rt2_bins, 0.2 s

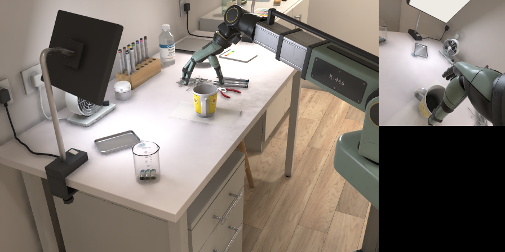R 348 -546 129, 2 5 -100, 94 -35 1, 96, tips 15 -12 123, 21 106 124, 4 106 126, -13 107 122. Camera 760 698 687, -24 -84 -48, -96 29 -3

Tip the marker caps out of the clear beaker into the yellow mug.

0 152 151 138 149 117 125 0 128 128 128 128 128 128 128 128 128 128 128 128
